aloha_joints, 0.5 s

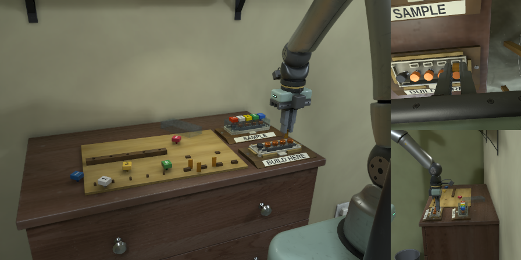R joints 4 17 -6 118 2 44 -13, 463 -71 63, 1 -1 -100, 2 -100 1, 11. Torso joints 564. Base. Camera -296 517 433, 86 -33 -38, -35 -93 2
[0.075, 0.300, -0.102, 2.065, 0.035, 0.771, -0.220, 0.10, 0.564, 0.000, 0.000, 0.000]

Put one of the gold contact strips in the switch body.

[0.073, 0.310, -0.102, 2.062, 0.038, 0.773, -0.213, 0.07, 0.564, 0.000, 0.000, 0.000]
